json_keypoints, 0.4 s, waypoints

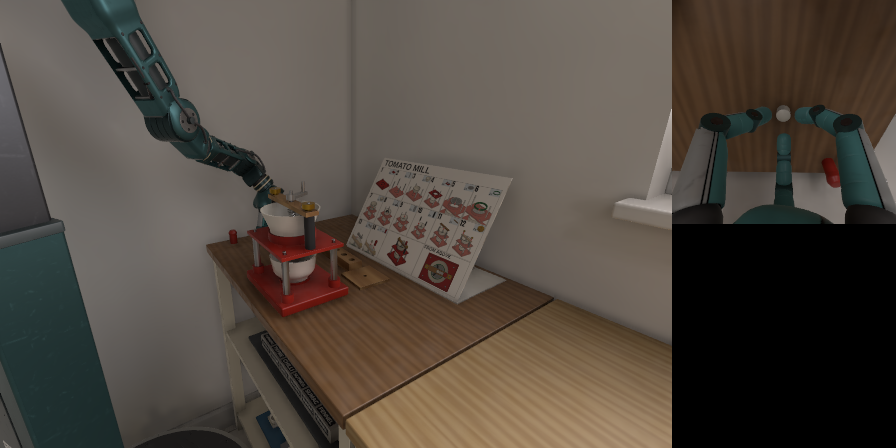R 510 -12 39, 0 0 -100, -54 84 0, 33, tips 0 -26 151, 21 12 151, -21 12 151. Base. Camera -294 -672 420, 83 45 -32, 47 -88 -1
{"arm": {"points": [510.8, -12.6, 158.9, 524.5, -34.5, 38.8, 496.2, 9.7, 39.0], "thumb": [0.0, -25.6, 151.0], "index": [20.7, 11.9, 150.7], "middle": [-21.0, 12.1, 150.7]}, "base": [0.0, 0.0, 0.000]}

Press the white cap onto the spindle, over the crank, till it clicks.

{"arm": {"points": [511.7, -13.1, 135.0, 524.3, -33.1, 15.0, 498.5, 7.2, 15.1], "thumb": [0.0, -21.6, 152.4], "index": [18.9, 11.0, 152.1], "middle": [-19.2, 11.2, 152.1]}, "base": [0.0, 0.0, 0.001]}
